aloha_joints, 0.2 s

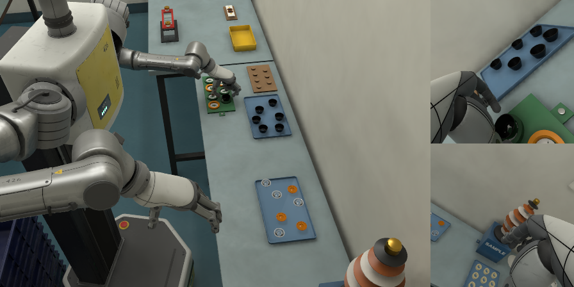R joints 78 122 -72 131 -82 47 -159, 419 -377 1241, 5 1 -100, 98 18 5, 104, tips 9 -10 133, 25 112 135, 7 113 135, -11 113 131. L joints -28 34 7 119 26 -53 15, 369 516 829, 4 1 -100, -99 -15 -4, 28, tips 15 -20 122, 16 -82 123, 7 -47 80, -11 -44 71. Torso joints 834. Base. Camera 577 -823 1920, -14 69 -71, 99 16 -3
[-0.486, 0.600, 0.120, 2.081, 0.461, -0.923, 0.256, 0.27, 0.015, -0.020, 0.122, 0.016, -0.082, 0.123, 0.007, -0.047, 0.080, -0.011, -0.044, 0.071, 1.356, 2.138, -1.259, 2.286, -1.432, 0.814, -2.768, 1.00, 0.009, -0.010, 0.133, 0.025, 0.112, 0.135, 0.007, 0.113, 0.135, -0.011, 0.113, 0.131, 0.834, 0.000, 0.000, 0.000]

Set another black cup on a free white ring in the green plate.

[-0.482, 0.635, 0.134, 2.133, 0.485, -0.973, 0.278, 0.28, 0.014, -0.020, 0.122, 0.016, -0.082, 0.123, 0.007, -0.047, 0.080, -0.011, -0.044, 0.071, 1.356, 2.138, -1.259, 2.286, -1.432, 0.814, -2.767, 1.00, 0.009, -0.010, 0.133, 0.025, 0.112, 0.135, 0.007, 0.113, 0.135, -0.011, 0.113, 0.131, 0.834, 0.000, 0.000, 0.000]
